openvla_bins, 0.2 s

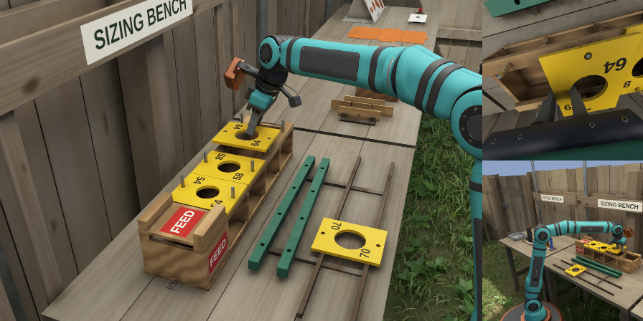R 32 -89 1285, -28 76 58, -37 47 -80, 26. Camera 718, -2 -86 -50

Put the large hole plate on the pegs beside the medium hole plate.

128 136 132 128 128 128 0
